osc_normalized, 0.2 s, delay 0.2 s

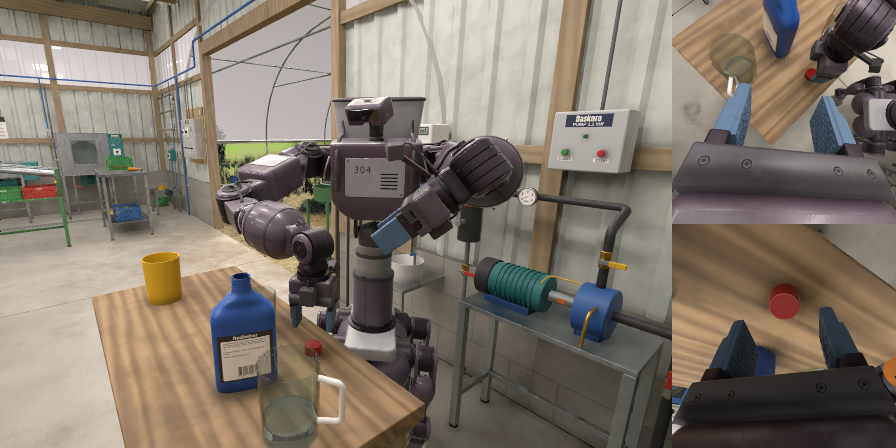R 665 -110 76, 1 -1 -100, 11 99 -1, 66. L 799 43 315, -8 -76 -64, -99 12 -1, 62. Camera 1373 39 473, -96 -13 -24, -14 99 0

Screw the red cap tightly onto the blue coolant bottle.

[0.009, 0.001, -0.146, 0.000, 0.000, 0.000, -0.40, 0.000, 0.000, 0.000, 0.000, 0.000, 0.000, -0.31]
